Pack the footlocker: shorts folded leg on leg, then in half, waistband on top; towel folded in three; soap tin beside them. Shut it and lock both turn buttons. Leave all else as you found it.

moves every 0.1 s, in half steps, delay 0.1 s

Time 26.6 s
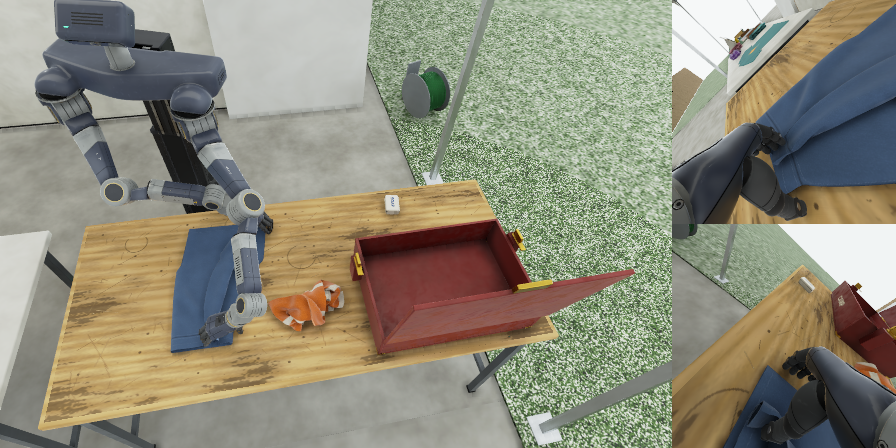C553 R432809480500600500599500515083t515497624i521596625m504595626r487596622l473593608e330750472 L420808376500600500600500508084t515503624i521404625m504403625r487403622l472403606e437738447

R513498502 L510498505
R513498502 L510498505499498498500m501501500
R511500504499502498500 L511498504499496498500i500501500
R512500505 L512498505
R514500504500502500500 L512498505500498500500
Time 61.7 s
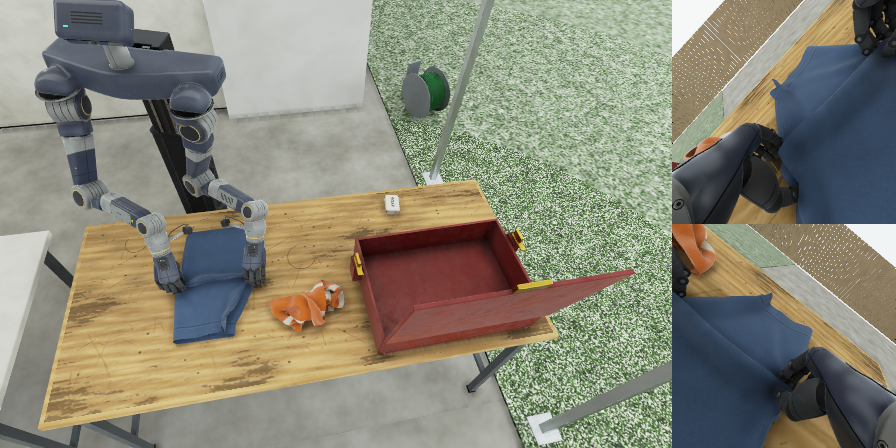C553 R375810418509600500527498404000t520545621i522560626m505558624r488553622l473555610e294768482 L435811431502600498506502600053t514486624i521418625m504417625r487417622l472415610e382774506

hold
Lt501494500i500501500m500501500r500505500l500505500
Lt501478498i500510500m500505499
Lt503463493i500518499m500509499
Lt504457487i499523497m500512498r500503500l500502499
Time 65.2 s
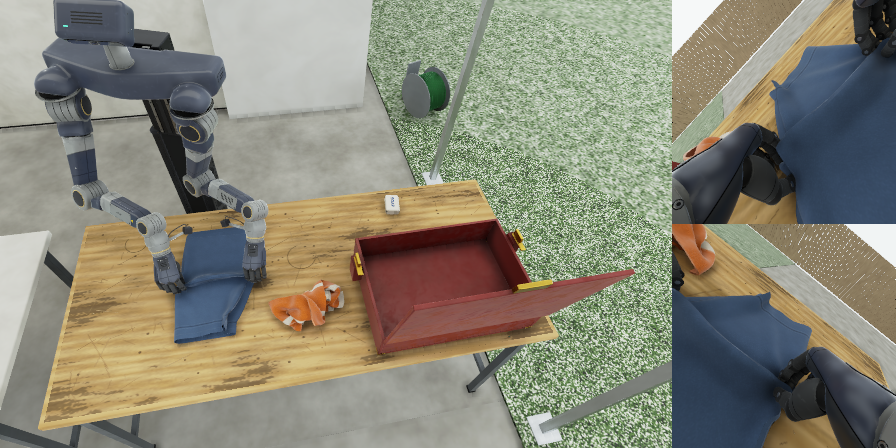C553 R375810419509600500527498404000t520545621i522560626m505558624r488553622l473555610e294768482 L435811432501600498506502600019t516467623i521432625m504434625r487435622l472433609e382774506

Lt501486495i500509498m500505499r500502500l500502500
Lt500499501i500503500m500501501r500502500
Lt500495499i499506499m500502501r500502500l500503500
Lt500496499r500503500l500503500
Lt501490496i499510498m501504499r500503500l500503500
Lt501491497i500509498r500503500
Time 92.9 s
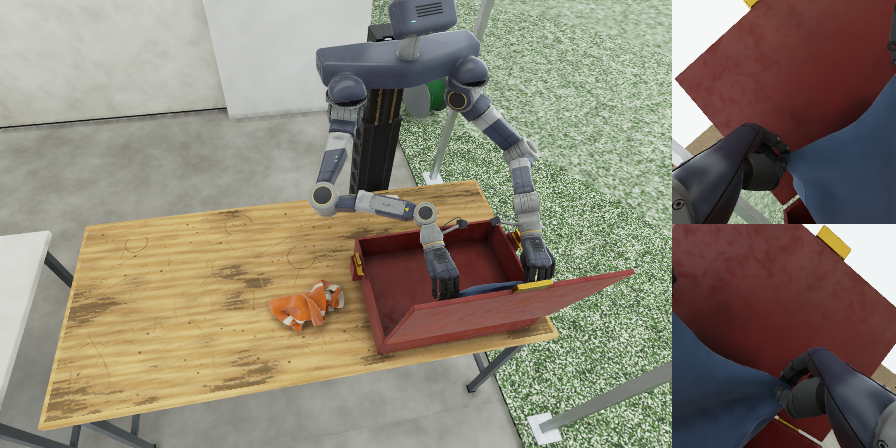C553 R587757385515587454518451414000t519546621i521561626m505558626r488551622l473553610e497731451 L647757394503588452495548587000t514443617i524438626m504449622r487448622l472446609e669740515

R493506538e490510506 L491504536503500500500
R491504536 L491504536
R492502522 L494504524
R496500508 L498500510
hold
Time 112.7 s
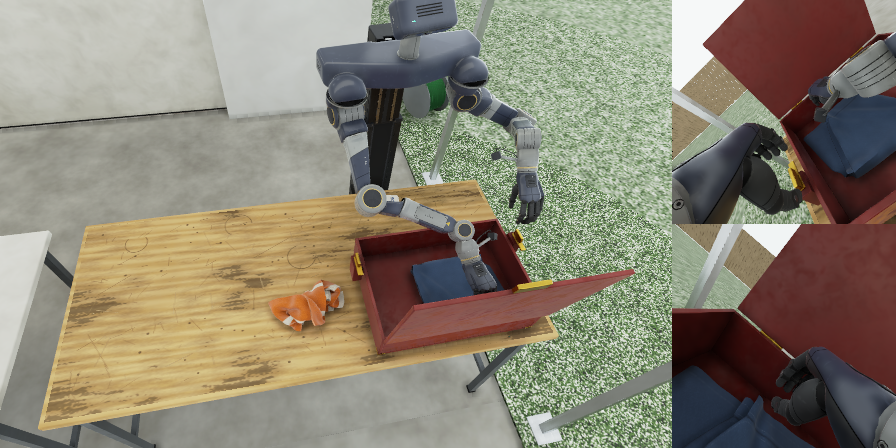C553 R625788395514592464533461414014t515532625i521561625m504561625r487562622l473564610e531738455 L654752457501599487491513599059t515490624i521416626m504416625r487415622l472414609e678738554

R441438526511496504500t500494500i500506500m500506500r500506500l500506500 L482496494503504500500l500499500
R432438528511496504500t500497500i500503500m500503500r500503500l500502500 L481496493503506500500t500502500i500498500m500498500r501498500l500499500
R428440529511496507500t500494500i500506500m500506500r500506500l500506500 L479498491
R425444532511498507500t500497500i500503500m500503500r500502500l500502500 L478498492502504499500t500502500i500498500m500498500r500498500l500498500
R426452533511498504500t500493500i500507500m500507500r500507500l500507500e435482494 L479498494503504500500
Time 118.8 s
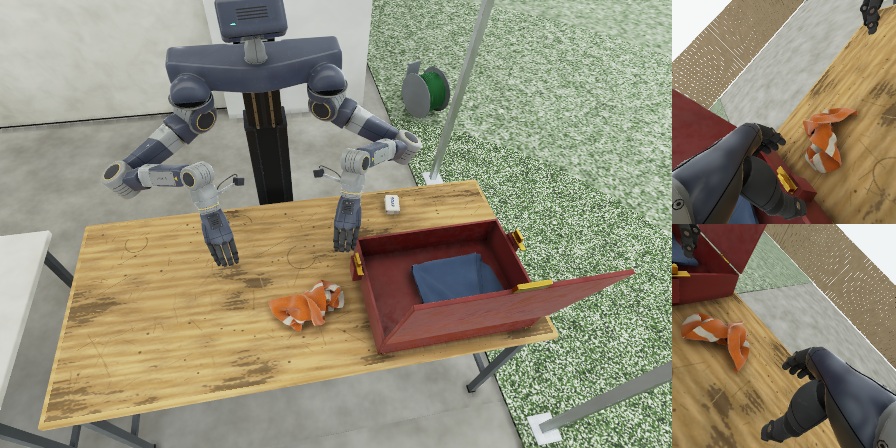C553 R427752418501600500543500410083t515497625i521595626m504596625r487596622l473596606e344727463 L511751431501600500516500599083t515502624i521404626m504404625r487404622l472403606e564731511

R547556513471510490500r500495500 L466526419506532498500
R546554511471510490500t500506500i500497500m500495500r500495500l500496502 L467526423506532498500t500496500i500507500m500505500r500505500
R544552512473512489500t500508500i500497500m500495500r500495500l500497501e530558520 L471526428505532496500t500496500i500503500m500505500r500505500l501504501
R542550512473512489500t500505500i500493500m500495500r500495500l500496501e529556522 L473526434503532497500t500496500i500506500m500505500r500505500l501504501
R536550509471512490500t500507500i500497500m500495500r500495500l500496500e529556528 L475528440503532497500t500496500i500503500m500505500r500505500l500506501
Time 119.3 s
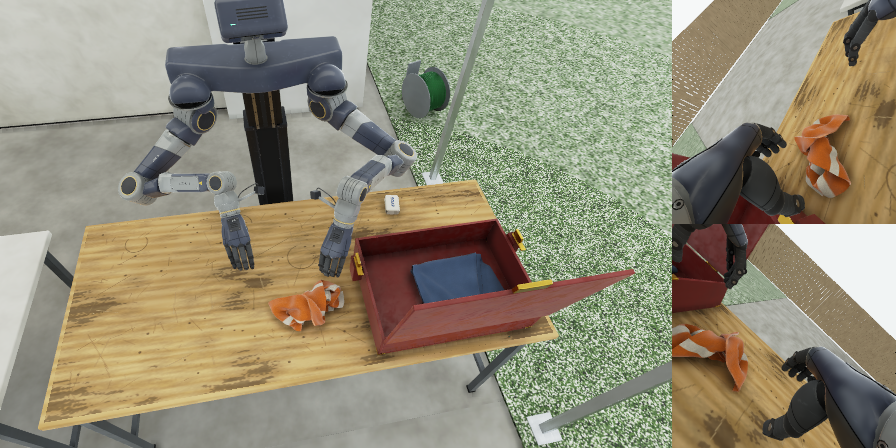C553 R439766420508597476532475409072t515504625i521592626m504589625r487589622l473590609e350743468 L503758411504600506543493590071t515496624i521410626m504411625r488410622l472408608e556728492

R532550507471512490500i500494500m500495500r500495500l500498500e530552532 L478530446503532497500t500496500i500506500m500505500r500505500l500507501
R529550504471512490500t500506500i500497500m500495500r500495500l499501499 L482532450504530499500t500496500i500503500m500505500r500505500
R527548504472510492500t500502500i500497500m500495500r500495500l499503498 L484534456504530499500t500496500i500503500m500505500r500505500l500504500
R525544502476508494500t500501500i500496500m500496500l499504498 L486536462503524497500t500496500i500503500m500504500r500504500
R524542498482508497500t500502500m500496500r500497500l499502498 L487536466502518496500t500496500i500504500m500504500r500504500l500503500
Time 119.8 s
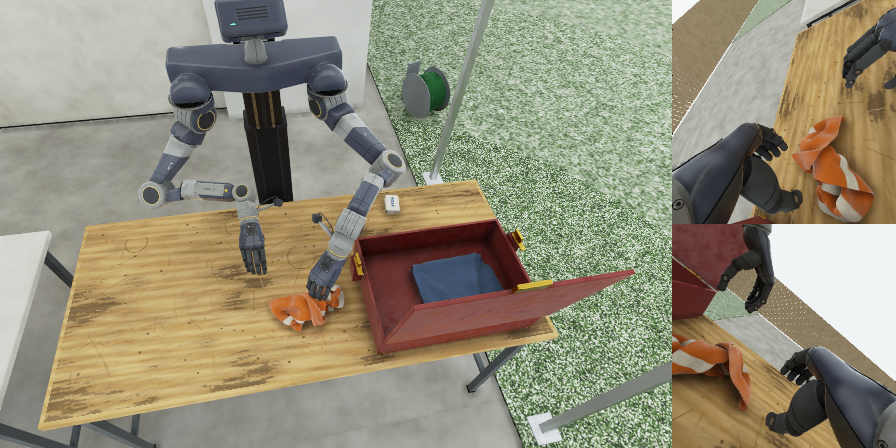C553 R448780420511586451519449416056t515511625i521585626m504581626r487581622l473582611e359757476 L497767396508599509568488573058t515490624i521416626m504419625r488418622l473417610e545726478

R522544495485508497500i500496500l499508498 L489538468500516497500t500496500
R520544493485508497500t500503500i500495500m500497500r500497500 L490540469500514497500t500496500i500504500m500503500r500503500l500503500
R519542492485508497500t500504500i500495500 L491542474500514497500t500496500i500505500
R518540490485508497500i500495500m500497500r500497500 L491544476500514497500t500496500i500502500r500503500l500503500
R515538487485508497500t500505500 L495546481502514496500t501482497i500509498m500506499
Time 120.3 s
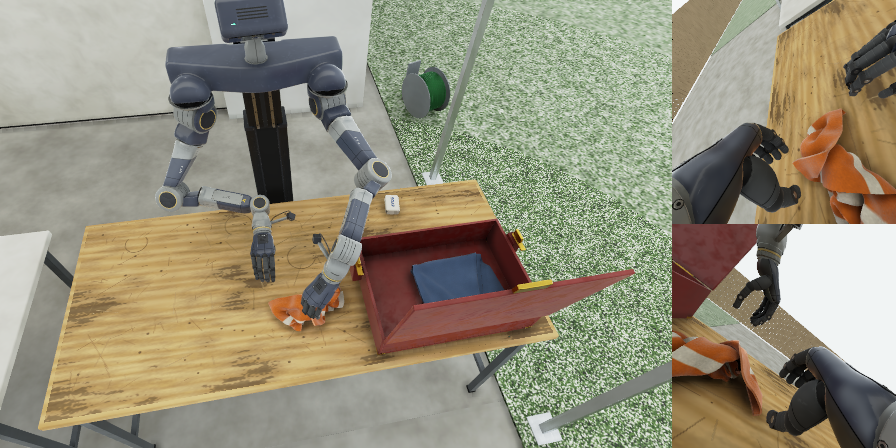C553 R454791418510578438513437423049t515514625i521578626m504577626r487577622l472590609e368764480 L494777388511599509577485562048t515485624i521421626m504423625r488423622l473421609e533726470

R512536487487508498500t500505499i500496499m500498499 L497542487502514496500t501496499i500504499m500502499
R506522492493504498500t501514497i500492498m500496499 L498524494t501484496i500511498m500506499
Rt500501500i500500499m499500500l500489501 Lt500507502i500498501m500498501
Ri500503501m500501501 L500498503t499508502m500498501
Ri500504501l499493500
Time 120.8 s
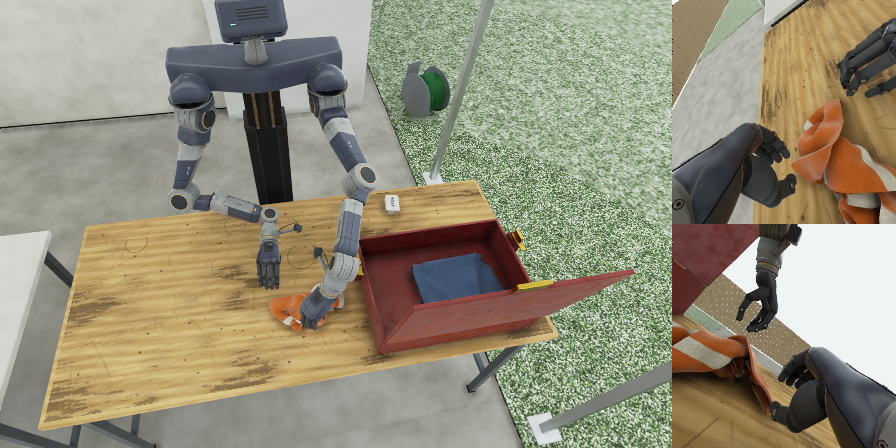C553 R457799415507571430507430429031t516525623i521570624m504572625r487575622l472587610e375767482 L493787384515598509583482553025t516470623i521431624m504429625r488425622l472423609e525726466

Rl500498499 Lt500504500
Rl500497499
R499504498 L497504503t500498500i500501500m500502500r500502500l500502500
R499514493 L496514501
R502522487 L494522500t500496500i500503500m500501500r500503500l500503500
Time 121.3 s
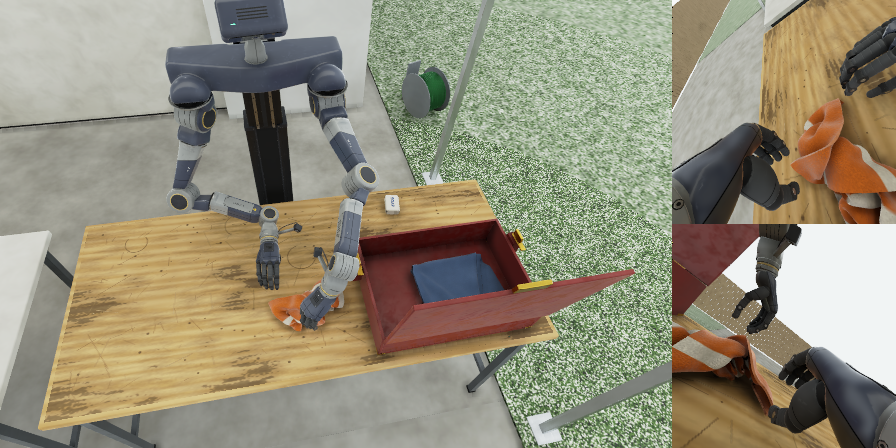C553 R457799415507571430507430429039t515520625i521574625m504574626r487575622l472577609e375767482 L493787384515598509583483554039t515480624i521426626m504426625r488426622l472424609e524727465

R502522487e512498490 L496524498t501485497i500509498m500504499
R502518487 L497522500t500495499i500503499m500502499r500503500l500503500
R502512487 L497518503t501484496i500508498m500506499
R502508487 L498516501t500500501i500500501m500501500
R502502487 L498514501t501491498i500505500m500503500
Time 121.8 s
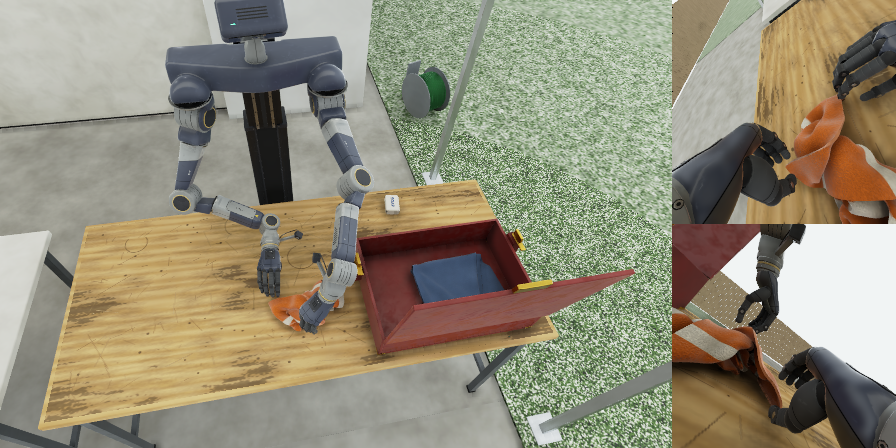C553 R458805411507571430507430429039t515520625i521574625m504574626r487575622l472576609e377767480 L492794383515598509583482554021t515468623i521433624m504431624r488430622l472428609e521728465

R501502486 L498514504t499510502i500496501m500499501r500501500l500501500
R503500485 L501514504
R504500486 L500514503t499510502
R502500487 L498512504
R502500487 L498512504
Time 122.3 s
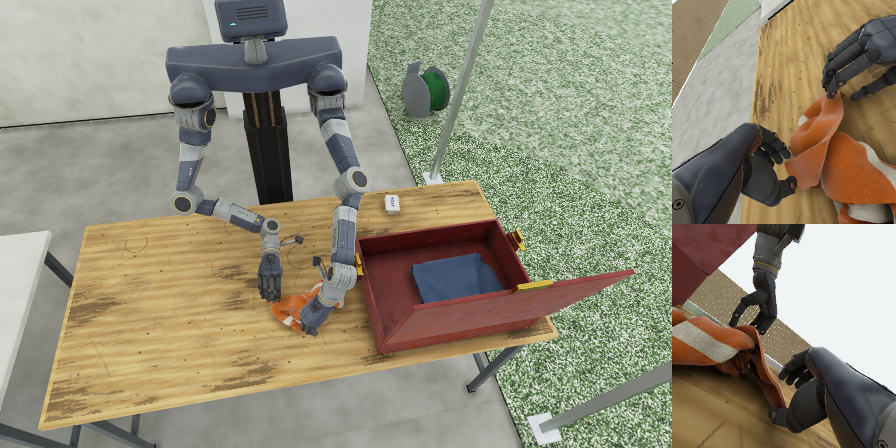C553 R459805407507571430507430429039t515520625i521574625m504574626r487575622l472576609e379766478 L492798383515598509583482554025t515472624i521432625m504432625r488431622l472429609e518729464

R503500485 L500510503i500501500
R503498485 L500508503
R503498485 L501506504
R502498490 L500504506
hold
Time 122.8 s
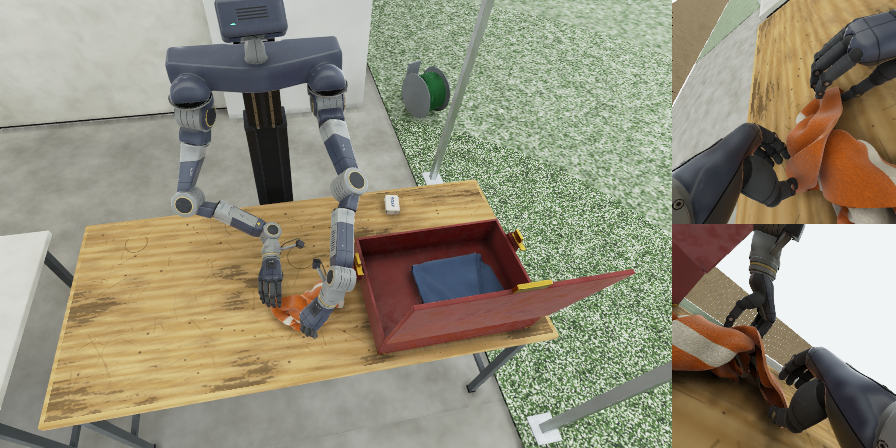C553 R460806402507571430507430429039t515520625i521574625m504574626r487575622l472576609e381766476 L492801383515598509583483554028t515475624i521432625m504432625r488431622l472429609e516730464

L500498503
hold
R498500501
hold
hold
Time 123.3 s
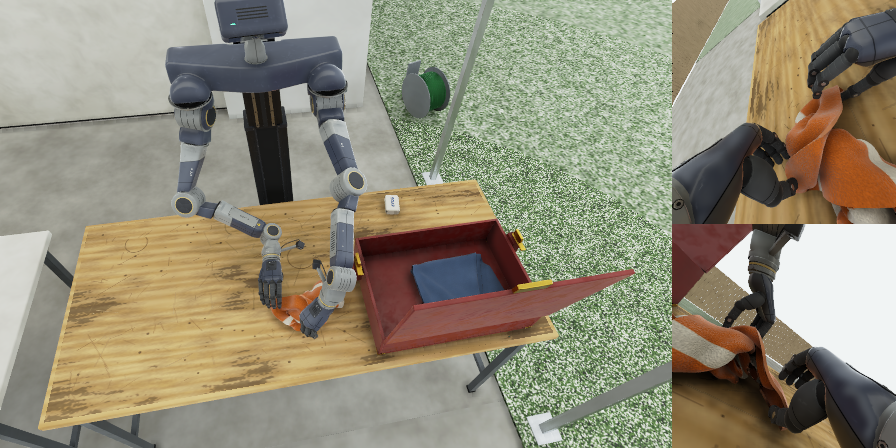C553 R460806401507571430507430429039t515520625i521574625m504574626r487575622l472576609e381765475 L492802383515598509583483554028t515475624i521432625m504432625r488431622l472429609e515730464

hold
L500496506
hold
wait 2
Rt500504499i500499500m500498499r500497500l500498500 Lt501496500i500501500m500501500r500506500l500506500
Rt501510498i500495499m500497499 Lt501487497i500505499m500503499
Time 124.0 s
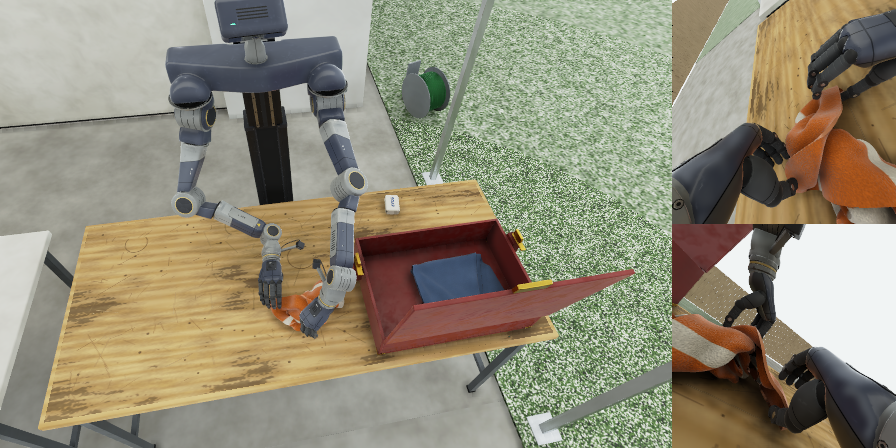C553 R460806401507571430507430429039t515520625i521574625m504574626r487575622l472576609e381765475 L492802383515598509583483554028t515475624i521432625m504432625r488431622l472429609e516730464

Rt500504500i500498500m500498500 Lt501495499i500502500m500502500
Rt501509498i500495499m500497499 Lt501488497i500506499m500504499r500503500l500503500
Rt500499500i500500501m500499500r500498500l500497500 Lt502482493i499511497m500506498
Rt500509498i500495499m500497499 Lt502477491i499513496m500508498r500502500l500502500
Rt499497502i500499501m500498501r500497500l500496500 Lt503479490i499513495m501508498r500502500l500502500
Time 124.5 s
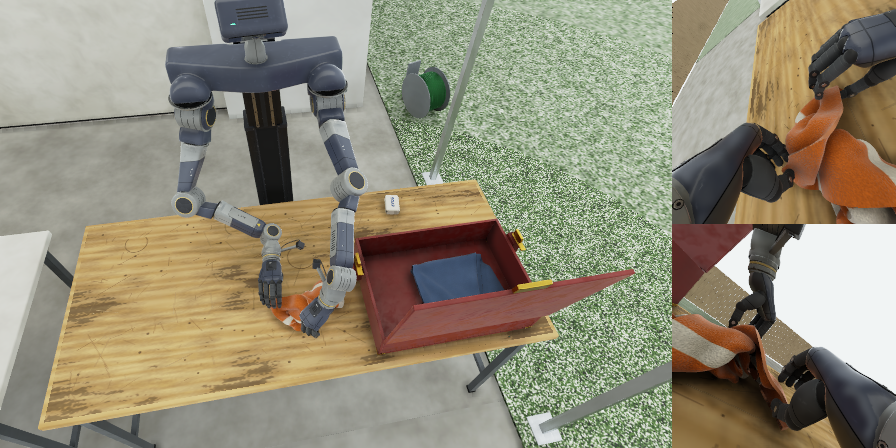C553 R460806401507571430507430429025t516529623i521569625m504570625r487572622l472574609e381765475 L492802383515598509583482554006t516459621i521440624m504437624r488438622l472436610e516730464

Rt500505499i500496499m500499500r500495500l500495500 Lt503483492r500503500l500503500
Rt502519493i500488497m500494498r500494500l500494500 Lt502487495i500511497m500504499r500503500
Rt503531487i499482494m500490497r500494500l501495500 Lt501493498i500508498m500503500l500503500
Rt504530485i499483494m500490497 Lt501492498i500509498r500502500
Rt503521489i499486495m500493498r500497500l500497500 Lt501494498i500508498r500502500l501502500
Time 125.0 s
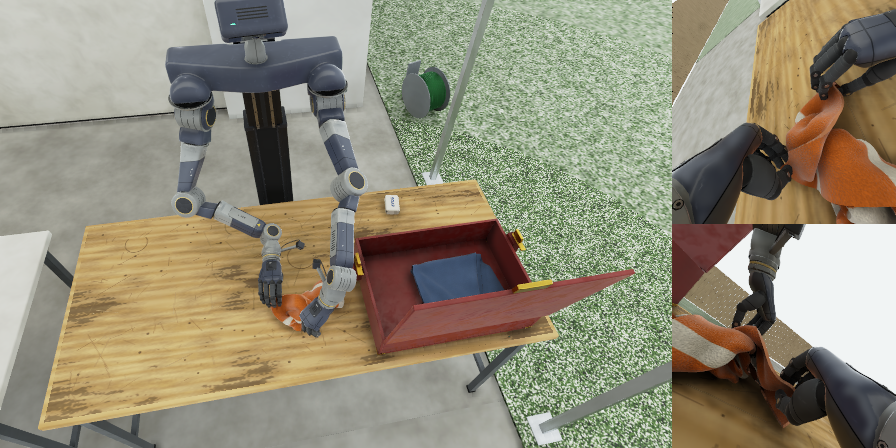C553 R460806401507571430507430429002t516544619i521559623m504563623r487564622l472566609e381765475 L492802383515598509583483554003t516457621i520439625m504440624r488442622l472440610e516730464

Rt504524487i500483494m500493498r500497500l500497500 Lt501489496i500511497m500505498r500502500l501502500
Rt503523487i500483494r500497500l500497500 Lt501490496r500502500
Rt504526485i499481493m501492498r500497500l500497500 L500498506t502481491i499516494m500507497
Ri498480492m501491497r500497500l500497500 Lt503476488i499518493m500509496
R500496503t504527484i499479492r500497500l500497500 Lt504470483i499522491m500511496l500501500
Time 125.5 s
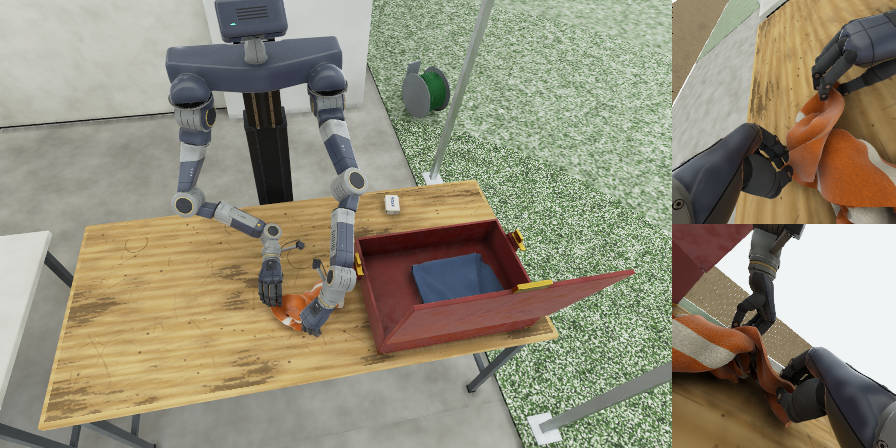C553 R460806401507571430507430429000t517546620i521560624m504560623r487559622l472562609e381765475 L492802383515598509583483554002t516457621i521440625m504441625r488445622l473443610e516730464

Rt505528483i500478491m500491497l500497500 Lt505469481i500523490m501511495r500501500
Rm500490497r500498500 Lt505468481i500525489m501511495l500502500
Rt504529482i500477490r500498500l500498500 Lt506468481m501511495r500502500
hold
Rt506530482m501490495 Li500526489m501512495l500501500
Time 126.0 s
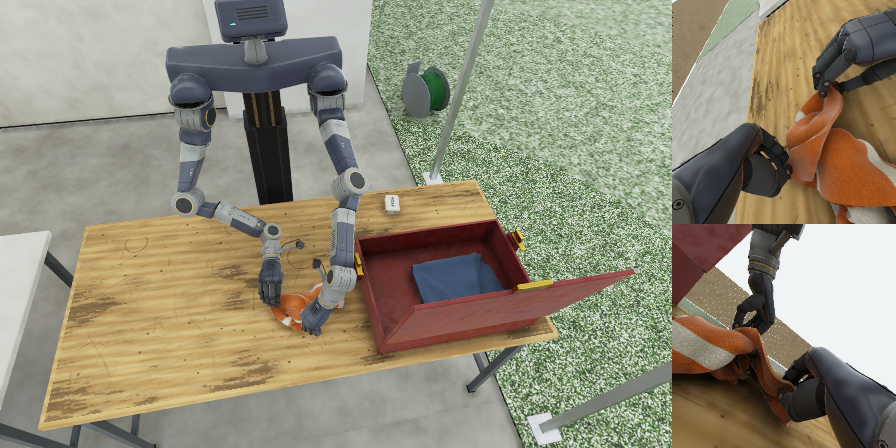C553 R460805401507571430507430429000t515546620i517560624m504559624r487556622l472557609e381765475 L492802383515598509583483554000t517455621i520439626m504442625r488446622l473444610e516730464

Ri501476490r500499500l500499500 Lt503468480r500501500
Li499527488
Rr500499500 Ll500501500
Rm500489495 Lr500501500
Lm500512494
Lt503467480
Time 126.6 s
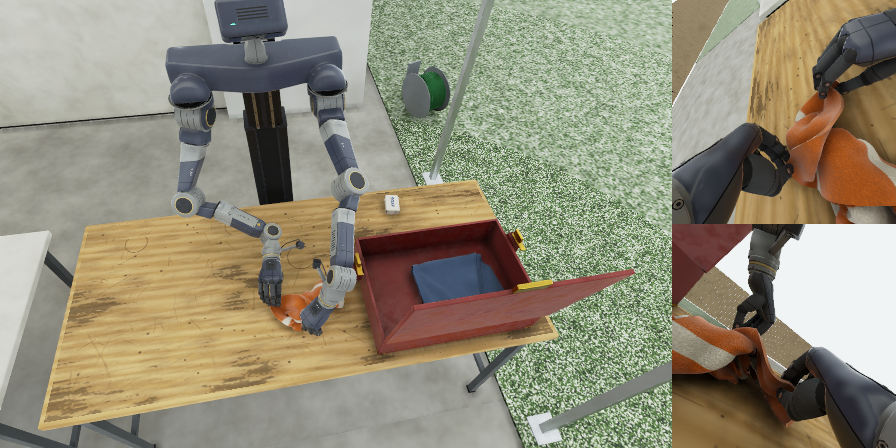C553 R460805401507571430507430429000t515546621i518560625m504558624r487554622l472556609e381765475 L492802383515598509583483554000t518455621i521439626m505443625r488448622l473446610e516730464

Rt505531481l500499500
Rr500499500
Ri502475489 Li499528488
R498496501 L498494504
R498490501t506531481 L498488507498500501500
R498484501503500500500i502475489 L498482507t503467479r500501500l500501500e519496505
R497480503 L500480506500498503500
R496478501503498500500 L500476506500496503500
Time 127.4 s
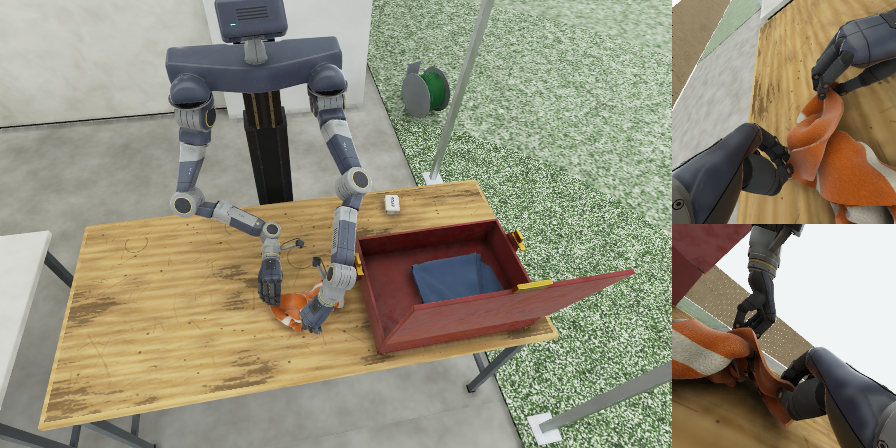C553 R460803401507572431507431428000t516546621i519560625m503558624r487553622l472555609e380765475 L492799383514599509583484554000t518455622i520439626m505443625r488449622l473447610e519730465

R494478502503498500500i500474489m501489495 L496476508
R494476502503498500500 L496476508498498501500
R494474502504498502500 L495474507497498503500
R493472501504498502500t505532480m501489495r500499500l500499500e487490490 L496472508497494503500
R491470502506496500500 L496472511497490503500
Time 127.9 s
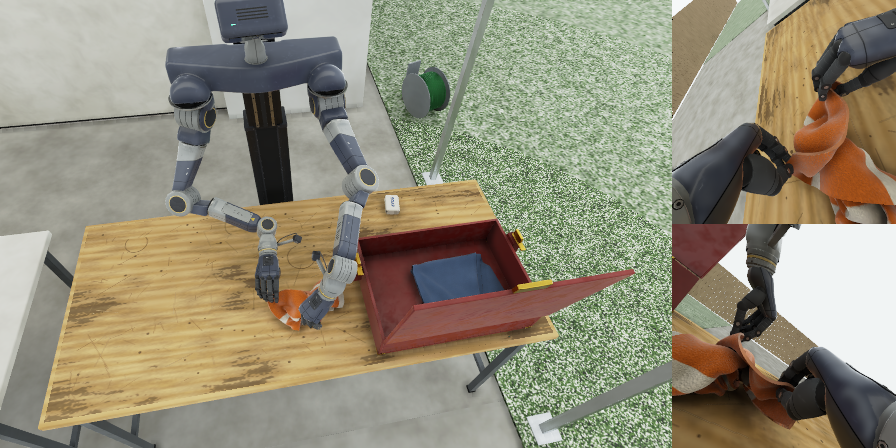C553 R458797401508574434509433426000t516546621i519560626m504558625r487553622l472555609e376765476 L491793384511599508581486556000t518455622i520439626m505443625r488449622l473447610e525730467

R488466502508494501500 L496470514497488505500
R484462503510494502500 L493466516497486505500
R481460503510494502500m501488495 L491464518495486504500m500513494
R481458503510494502500 L491464521495486504500
R479456502508494501500 L490462522497486505500e528496518
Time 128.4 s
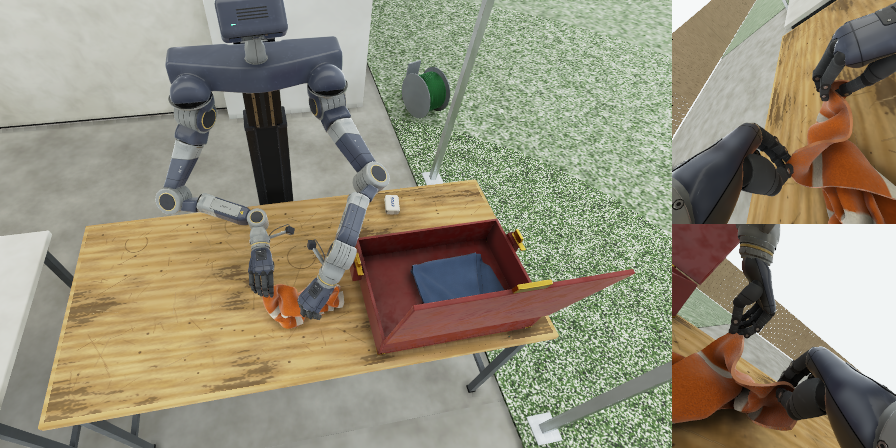C553 R455789402510579440513439422000t516546621i519560626m504557625r487552622l472554609e370762475 L490785387507600505575491565000t517455622i520439626m505443625r488449622l473447610e534731472

R476454502508494501500i500474488 L488460523497488505500t504466479
R475456505508494504500e470474483 L489458525495488504500
R477454504508494504500e472472482 L489460525495486504500i499528487
R477454504510494502500r500499500e473472483 L491460523495486504500i499529487
R477456504508494501500e474470485 L491460523497486505500
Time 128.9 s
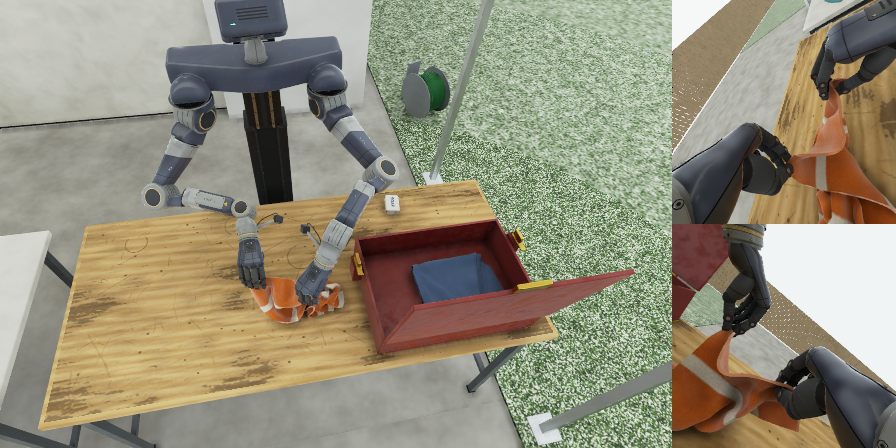C553 R448776403512584448520447418000t517546621i523559626m504557625r487552622l472554609e361756472 L486774393502600501565498576000t518455622i522439626m505443626r488449622l473447610e542731478

R480456504508494501500t504533479 L489462525497486505500
R483456504508494504500 L491462523493484504500l500501500
R483458504508494504500 L492462525493484504500
R483460504508494504500 L492462525493482504500
R483458504508494504500 L491462526493482504500e516494513
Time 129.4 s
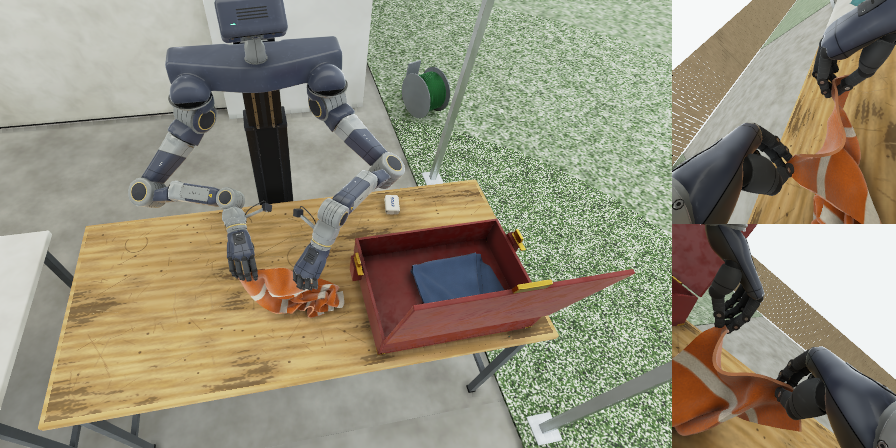C553 R443764404513589456525454415000t517546621i523559626m504557625r487551622l472554609e355748468 L484763399498600496553505584000t518455622i522439627m505443626r488449622l472448610e547731482

R483458504510494502500 L491462526493484504500m500514493
R483458504510494502500e482458481 L492460528493484504500
R484458506508494504500e483458483 L492460528491482505500
R484458506508494504500e483460486 L492462528491482505500r500501500
R484460506508494504500e487462488 L492462528493482504500
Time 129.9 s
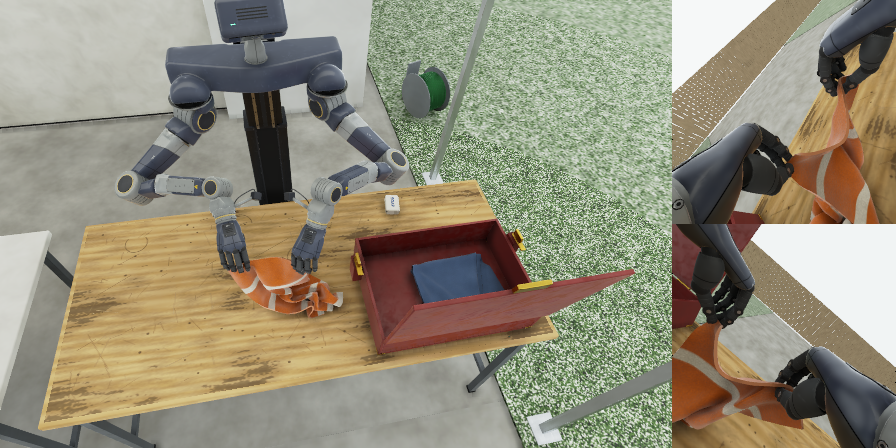C553 R439755405513592463531461413000t517546621i523559626m504557625r487551622l472554609e349738464 L482754405496599488540513591000t518455622i523439627m505443626r488449622l472448610e550730486

R484460506508494504500l500499500e485460489 L490462529493482504500
R484458506508494504500 L490462529493482504500
R488466505507496502500 L494470524494488502500
L498484513
L500496503500498500500
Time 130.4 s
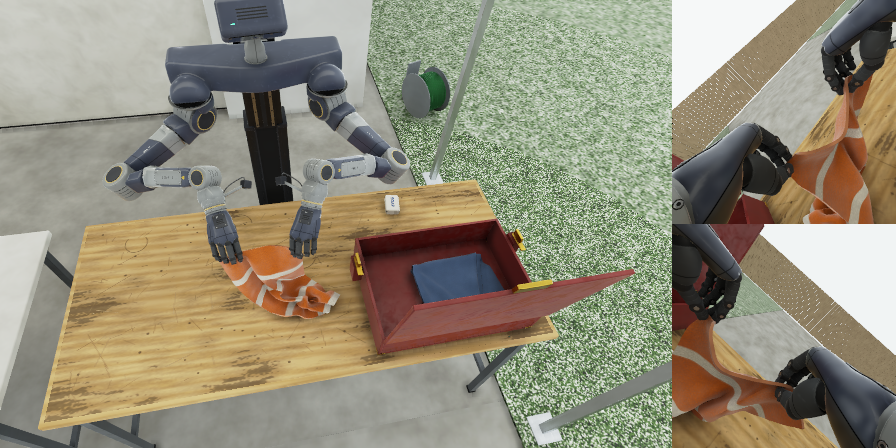C553 R435744406512595471537469412000t517546621i523559626m504557625r487551622l472553609e346728462 L480744412495598480525521595000t518455622i523439627m505443626r488450622l472448610e551729486

R501500502
hold
hold
hold
hold
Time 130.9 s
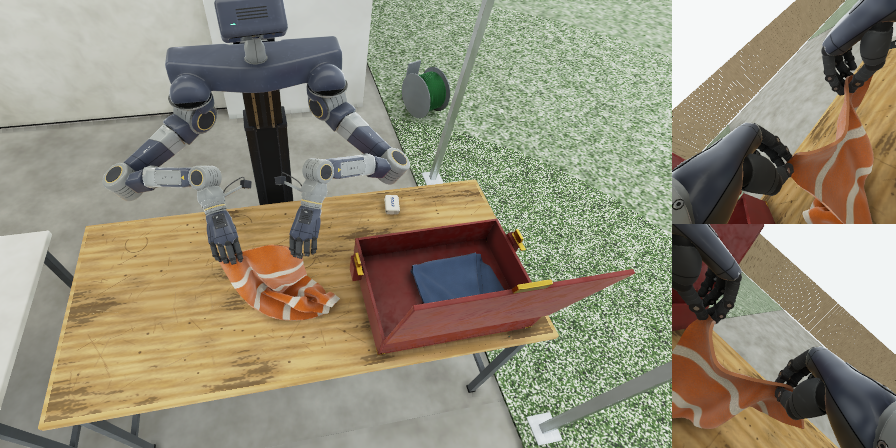C553 R435744406512595471536469412000t517546621i523559626m504557625r487551622l472553609e346728462 L480744412495598480524521595000t518455622i523439627m505443626r488450622l472448610e551729486

hold
hold
hold
hold
hold
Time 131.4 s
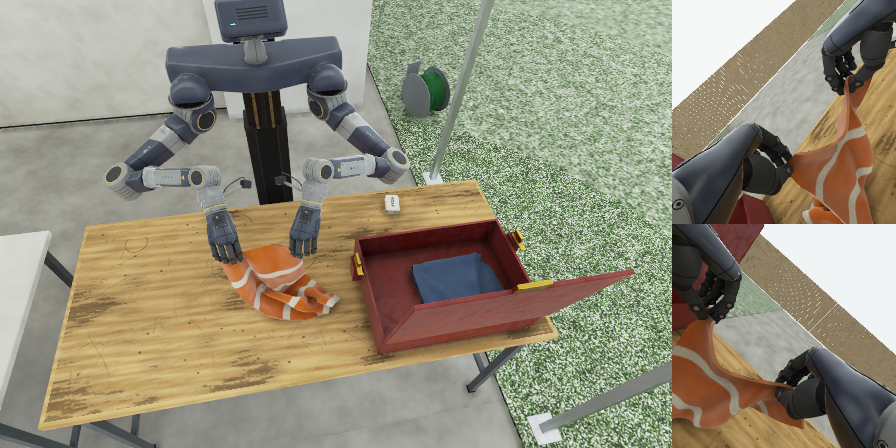C553 R435744406512595471536469412000t517546621i523559626m504557625r487551622l472553609e346728462 L480744412495598480524521595000t518455622i523439627m505443626r488450622l472448610e551729486

hold
hold
hold
hold
hold
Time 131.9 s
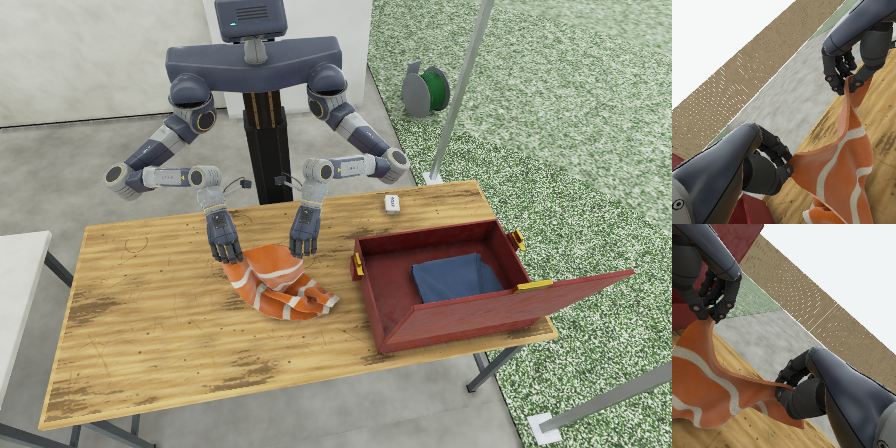C553 R435744406512595471536469412000t517546621i523559626m504557625r487551622l472553609e346728462 L480744412495598480524521595000t518455622i523439627m505443626r488450622l472448610e551729486

hold
hold
hold
hold
hold
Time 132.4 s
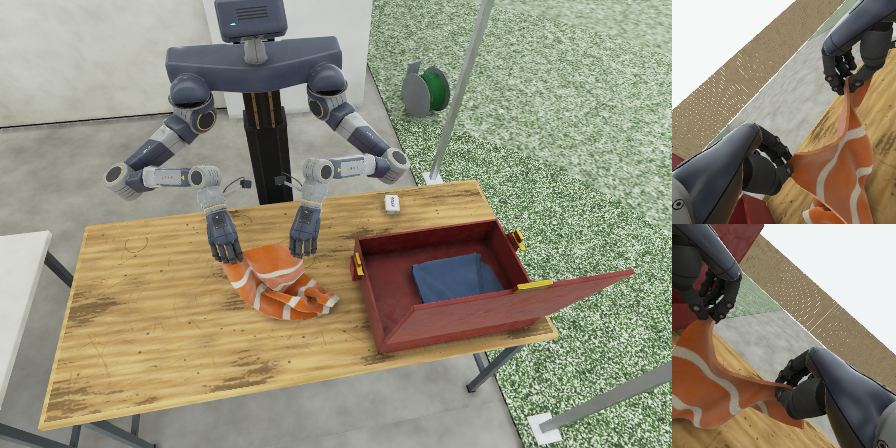C553 R435744406512595471536469412000t517546621i523559626m504557625r487551622l472553609e346728462 L480744412495598480524521595000t518455622i523439627m505443626r488450622l472448610e551729486

R494482502 L498482504497498500500
R490464503497502500500 L495464507496494501500
R488456502 L494456508496492501500
R488456502497502497500 L495456510496494501500e497474484
R488458502497502497500 L495458507494494500500e497474484
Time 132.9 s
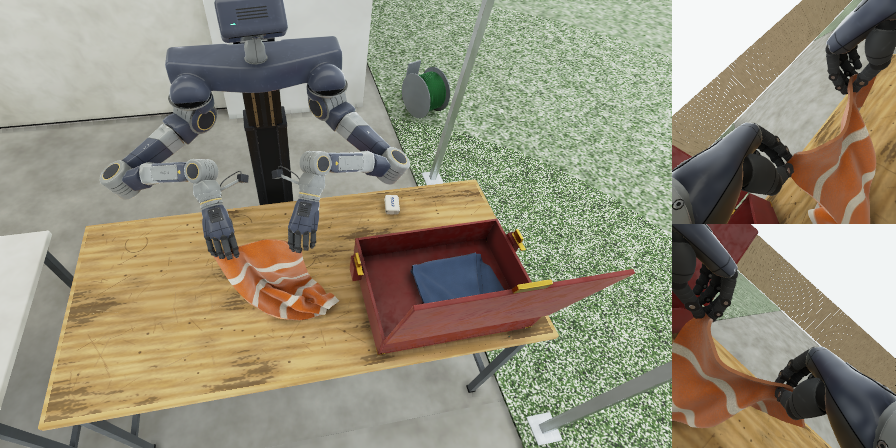C553 R433737406512595470535468412000t517546621i523559626m504557625r487551622l472553609e345725461 L479737413495597477520523595000t518455622i523439627m505442626r488450622l472448610e550727483

R488458502497502500500 L497458505494492500500e497474484
R490456501497502500500 L495458507496492501500
R491456502497502500500e495472494 L495458507496494501500
R491458502497502500500e493472495 L495458507496494501500
R488458502497504500500 L497456505496492501500
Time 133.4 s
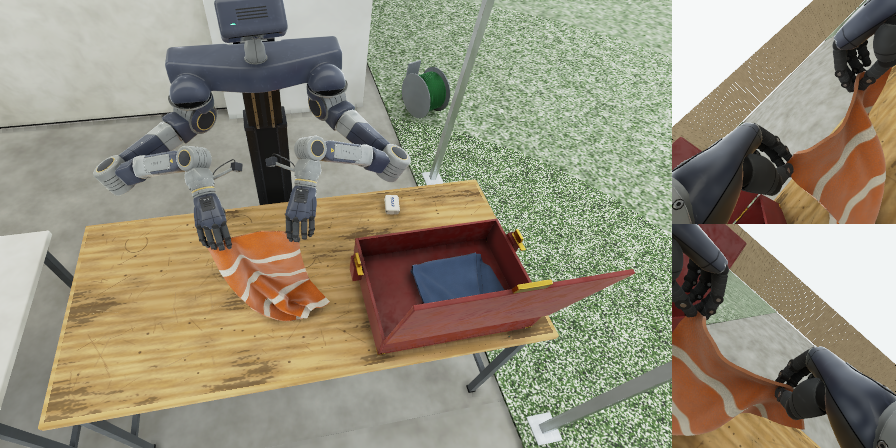C553 R430725406512594467533465413000t517546621i523559626m504557625r487551622l472553609e344719460 L478725413496596473514528595000t518455622i523439627m505442626r488450622l472448610e549719479

R491456502496504498500 L497456505496492501500
R493456504 L494458505496494501500
R491456502499502498500 L497458505494496500500
R493456501497502500500 L497456505494496500500
R494456502497502500500e500470494 L497456505494496500500e494470490
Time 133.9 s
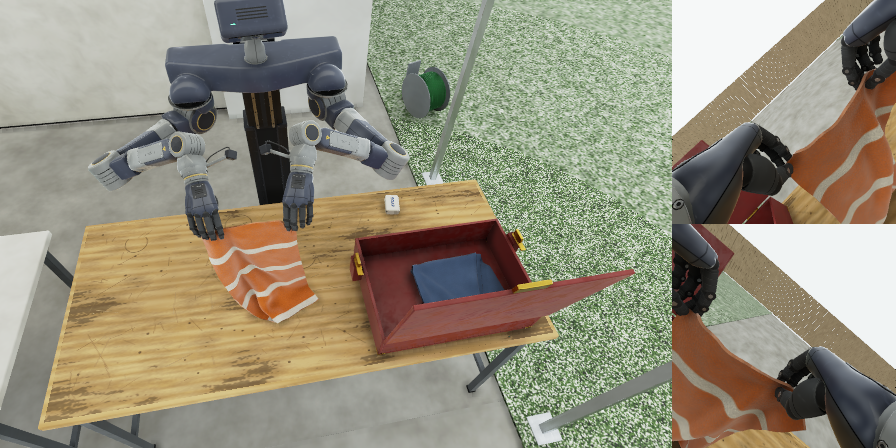C553 R427714405513593464530462413000t517546621i523559626m504557625r487551622l472553609e343712459 L477714414497595468508532594000t518455622i523439627m505442626r488450622l472448610e547713475

R494456502497502500500e499470496 L495456504493498501500e496472493
R493456504497502500500e502472496 L497456505494498500500e492474491
R493456504499502498500e502474496 L497456505496496501500e489472491
R494454502499502498500 L495456504496496501500e492472491
R494454502497502500500 L495456504494496500500e492474491
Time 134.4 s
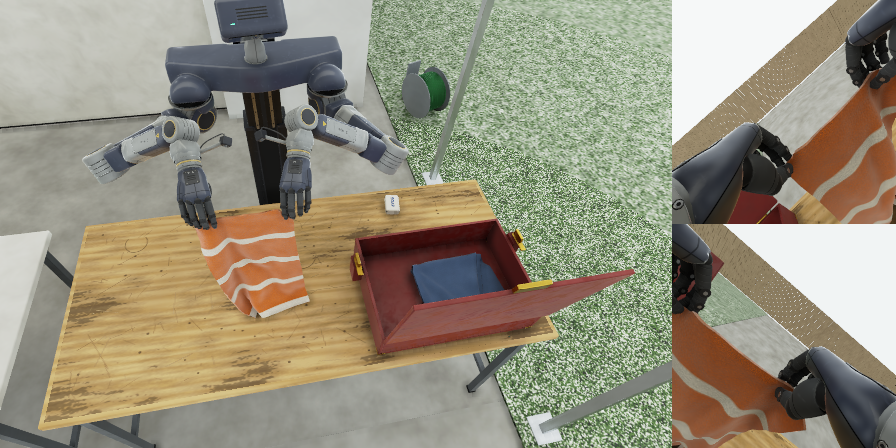C553 R425702405513592462529460413000t517546621i523559626m504557625r487551622l472553609e343705458 L475702415498593463505537593000t518455622i523439627m505442626r488450622l472448610e545705472

R494456502497502500500 L497456505493498501500
R494456502497502500500 L497456505493496501500
R495456504497502500500 L497456505494496500500
R495458504497502500500 L497458503494498500500
R497472503499502498500 L498474504
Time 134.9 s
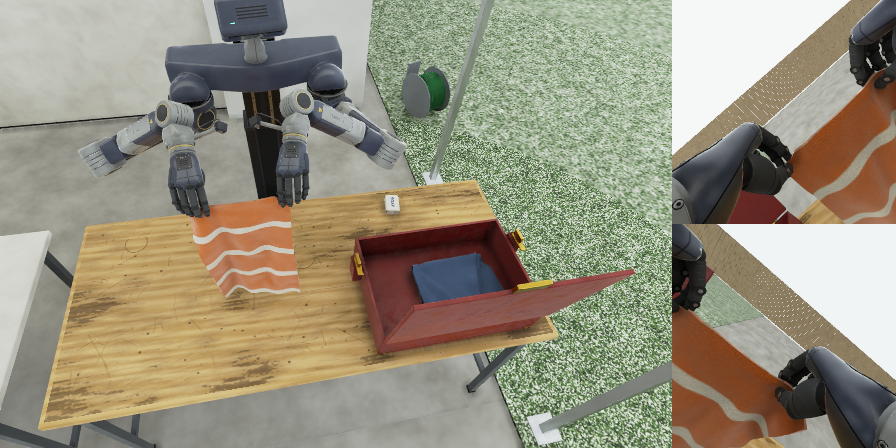C553 R424690405512591460527458413000t517546621i523559626m504557625r487551622l472553609e344697457 L474690415499591458503542591000t517454622i523439627m505442626r488450622l472448610e541697470

L500490503
R501498502
hold
hold
hold
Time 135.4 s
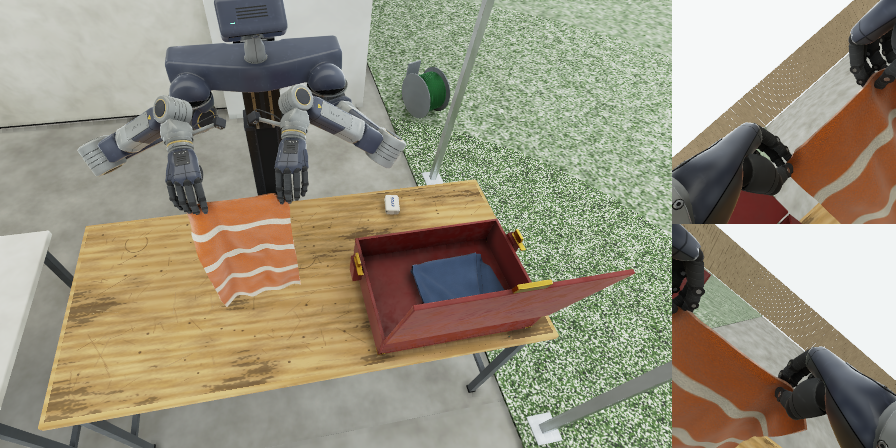C553 R424688405512591460526458413000t517546621i523559626m504557625r487551622l472553609e345695456 L474688415499591458503542591000t517454622i523439627m505442626r488450622l472448610e541695470

hold
L503500503
hold
hold
hold
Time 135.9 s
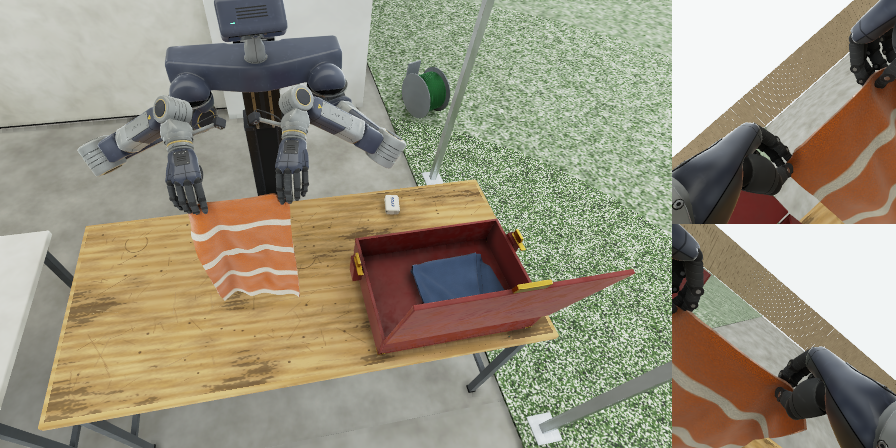C553 R424688405512591460526458413000t517546621i523559626m504557625r487551622l472553609e345695456 L474688415499591458503542590000t518454622i523439627m505442626r488450622l472448610e541695470

hold
hold
hold
hold
hold
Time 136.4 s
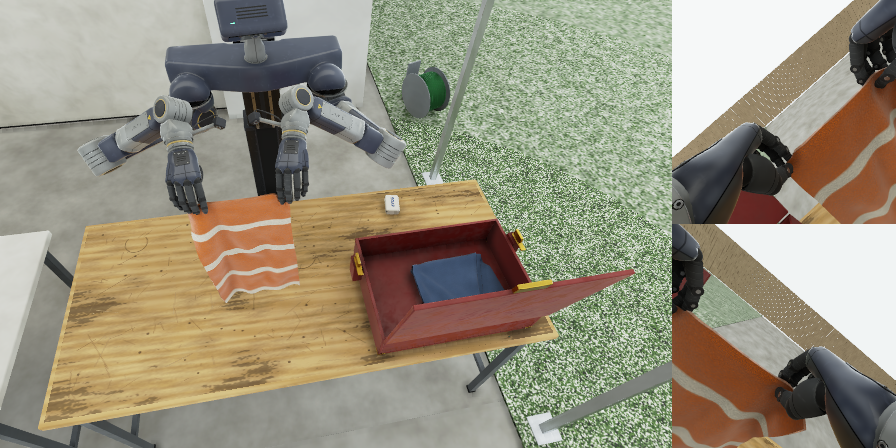C553 R424688405512591460526458413000t517546621i523559626m504557625r487551622l472553609e345695456 L474688415499591458503542590000t518454622i523439627m505442626r488450622l472448610e541695470

hold
hold
hold
hold
hold
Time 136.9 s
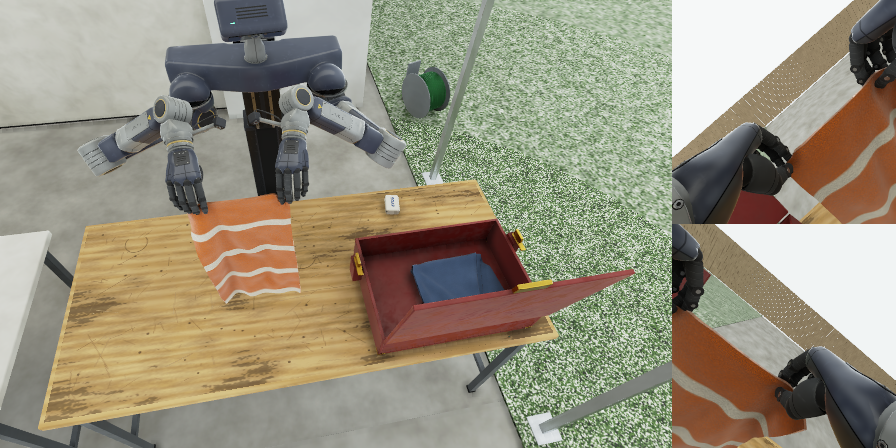C553 R424688405512591460526458413000t517546621i523559626m504557625r487551622l472553609e345695456 L474688415499591458503542590000t518454622i523439627m505442626r488450622l472448610e541695470

hold
hold
hold
hold
hold
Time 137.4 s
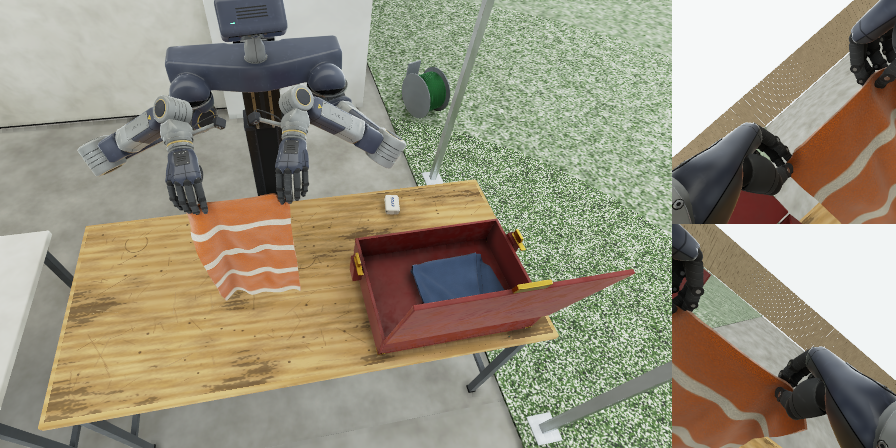C553 R424688405512591460526458413000t517546621i523559626m504557625r487551622l472553609e345695456 L474688415499591458503542590000t518454622i523439627m505442626r488450622l472448610e541695470

hold
hold
hold
hold
hold
